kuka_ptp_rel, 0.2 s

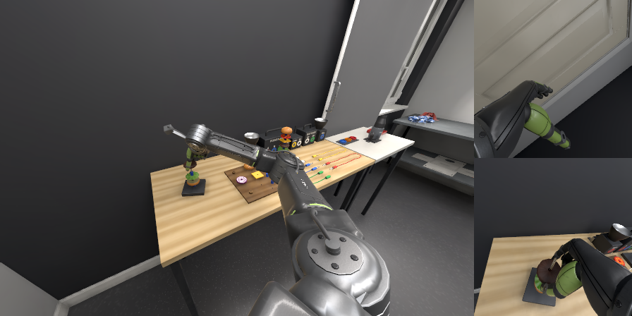R joints 71 57 -56 94 43 -85 91, 602 -386 145, 32 20 -93, 56 -83 1, 35, tips 15 10 124, 15 76 125, 7 45 63, -10 43 56, -22 42 51. L joints 60 30 -9 141 -5 -102 109, 454 288 475, 96 -25 12, -23 -96 -16, 96, tips 15 12 123, 21 -106 124, 4 -106 125, -13 -107 122, -28 -104 102. Torso joints 378. Base. Head -50 31. Camera 80 -70 520, 55 -66 -52, -77 -64 0

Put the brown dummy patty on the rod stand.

R: PTP_REL {A1 -2.51, A2 0.21, A3 -0.40, A4 0.24, A5 -1.34, A6 2.14, A7 1.37}
R: GRIP(19.9)
L: PTP_REL {A1 0.06, A2 0.00, A3 -0.01, A4 -0.01, A5 0.02, A6 -0.03, A7 -0.01}
